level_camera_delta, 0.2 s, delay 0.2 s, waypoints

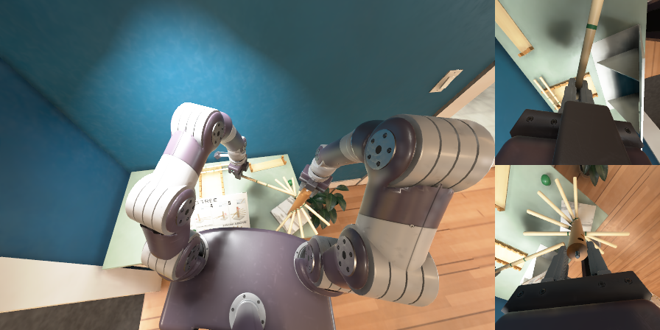R 240 602 294, 1 100 0, 81 -1 -58, 37. L -42 682 413, 0 100 -1, -39 -1 -92, 11. Base. Camera 933, 0 82 57, 100 0 0

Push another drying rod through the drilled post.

R499501500501500501490 L510505496500500501489 B500500500
